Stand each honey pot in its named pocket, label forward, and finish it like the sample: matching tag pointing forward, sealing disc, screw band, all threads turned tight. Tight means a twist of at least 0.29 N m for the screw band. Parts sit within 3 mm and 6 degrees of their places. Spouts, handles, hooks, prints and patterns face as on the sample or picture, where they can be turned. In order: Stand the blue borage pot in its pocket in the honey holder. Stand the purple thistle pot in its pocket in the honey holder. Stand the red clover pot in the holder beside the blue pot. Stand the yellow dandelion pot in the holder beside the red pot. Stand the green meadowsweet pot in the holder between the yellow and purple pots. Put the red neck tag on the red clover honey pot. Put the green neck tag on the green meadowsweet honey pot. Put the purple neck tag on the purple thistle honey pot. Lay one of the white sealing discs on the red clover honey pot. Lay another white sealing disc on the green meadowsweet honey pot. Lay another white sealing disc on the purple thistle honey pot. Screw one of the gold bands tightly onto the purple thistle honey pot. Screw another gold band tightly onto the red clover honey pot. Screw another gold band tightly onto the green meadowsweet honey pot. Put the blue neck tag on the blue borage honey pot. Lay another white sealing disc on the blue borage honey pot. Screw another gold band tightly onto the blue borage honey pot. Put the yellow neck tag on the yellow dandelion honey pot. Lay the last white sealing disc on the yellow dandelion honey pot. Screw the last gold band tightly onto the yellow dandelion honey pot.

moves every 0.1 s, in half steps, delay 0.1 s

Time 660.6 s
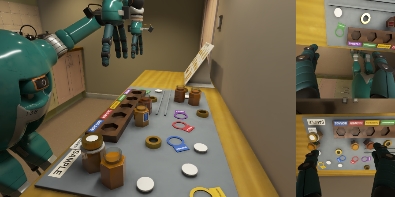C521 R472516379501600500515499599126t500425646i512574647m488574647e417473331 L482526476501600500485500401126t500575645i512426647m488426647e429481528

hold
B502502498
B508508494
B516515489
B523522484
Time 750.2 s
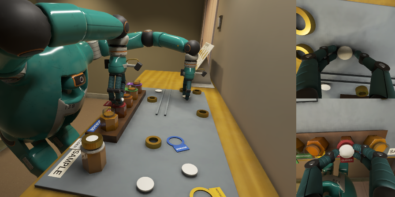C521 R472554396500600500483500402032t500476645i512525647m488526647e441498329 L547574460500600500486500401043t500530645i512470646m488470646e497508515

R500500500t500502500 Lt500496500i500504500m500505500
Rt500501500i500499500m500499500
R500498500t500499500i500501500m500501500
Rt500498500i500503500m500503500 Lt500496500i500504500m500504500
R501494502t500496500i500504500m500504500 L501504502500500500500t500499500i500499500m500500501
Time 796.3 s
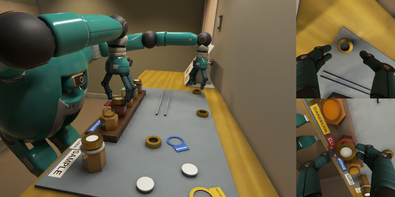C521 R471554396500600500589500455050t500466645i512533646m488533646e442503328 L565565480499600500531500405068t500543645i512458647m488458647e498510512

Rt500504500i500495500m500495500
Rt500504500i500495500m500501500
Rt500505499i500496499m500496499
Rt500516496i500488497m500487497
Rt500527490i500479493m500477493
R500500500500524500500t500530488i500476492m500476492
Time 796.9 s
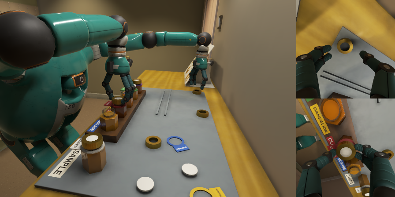C521 R471554396500600500589500455040t500471645i512528646m488528646e442503328 L565565480499600500531500405068t500543645i512458647m488458647e498510512

R500502500500568500500t500530488i500475492m500475492
R501502502500600500500
R501502502500610500500e495480503
R501502502499612498500
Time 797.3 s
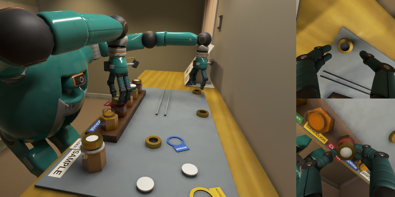C521 R471554396500600500554500416038t500472645i512527646m488528646e442502328 L565565480500600500531500405068t500543645i512458647m488458647e498510512

R501502502499614498500
R500502500500612500500
R502502499500612500500e494478505
R502502499498612501500
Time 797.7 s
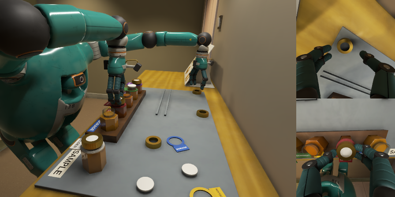C521 R471554396500600500474500404038t500472645i512527646m488527646e441498328 L566565480499600500531500405068t500543645i512458647m488458647e498509512

R500500500498612501500
R500502500499612498500
R500502500499612498500e493480504
R500502500500602500500
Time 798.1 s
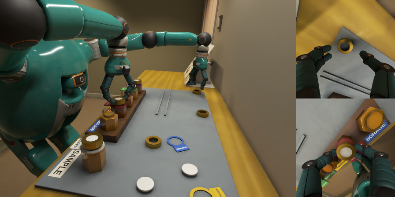C521 R471555396500600500411500455038t500472645i512527646m488527646e439494329 L566565480499600500531500405068t500543645i512458647m488458647e498510512

R500502500498584501500
R500500500498564501500
R500502500500546500500
R500502500500536500500
